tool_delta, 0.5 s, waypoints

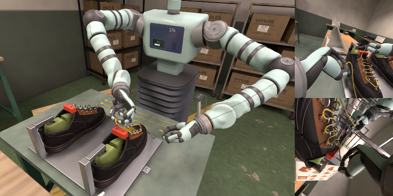R -75 315 389, -42 21 -89, 90 0 -43, 0, tips 15 32 90, 17 44 91, 6 37 53. L 71 363 399, -84 46 31, 37 4 93, 0, tips 15 -31 90, 16 -44 92, 6 -38 54. Base. Camera 491, 3 50 86, 100 -6 0

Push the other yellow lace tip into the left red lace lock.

R500500500500500500501t502511494i501490493m500500500 L541441526506541495501t502487493i503512491m500500500 B500500500
